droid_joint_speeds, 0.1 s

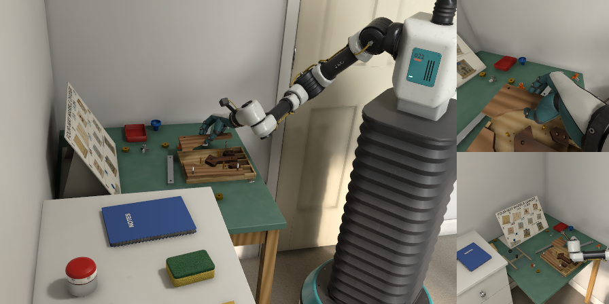R joints -11 44 91 -11 -84 146, 333 -635 87, 44 -39 -81, -58 -81 8, 38, tips 15 22 124, 24 73 125, 6 76 125, -10 43 56, -22 42 51. Torso joints 389. Base. Camera 1675 403 978, -72 -50 -49, -60 80 6

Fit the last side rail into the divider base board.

[-0.06, 0.04, -0.01, 0.10, 0.11, 0.05, 0.76, 0.000, 0.000, 0.000, 0.000, 0.000, 0.000, 0.000, 0.000, 0.000, 0.000, 0.000, 0.000, 0.000, 0.000, 0.000, 0.000, 0.000, 0.000, 0.00]
